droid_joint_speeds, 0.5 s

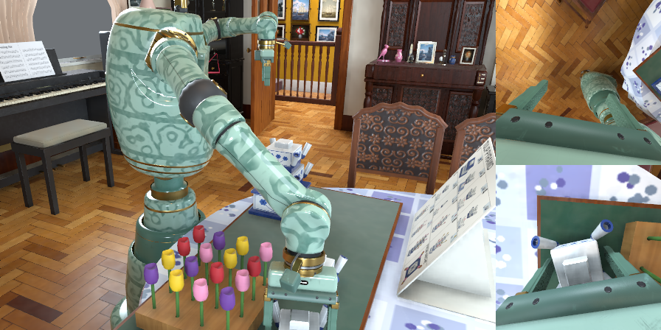R joints 70 73 -109 43 123 -59 -95, 328 -750 51, -5 -20 -98, -99 17 1, 92. L joints 127 79 -110 130 -118 115 -167, 346 340 317, 0 0 -100, 1 -100 0, 110. Torso joints 337. Base. Camera 219 -1314 568, 3 94 -34, 100 -3 1

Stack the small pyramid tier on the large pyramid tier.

[-0.01, 0.00, 0.00, -0.01, 0.01, 0.00, -0.01, 0.47, 0.00, 0.00, 0.00, 0.00, 0.00, 0.00, 0.00, 0.00, 0.000, 0.000, 0.000, 0.000]
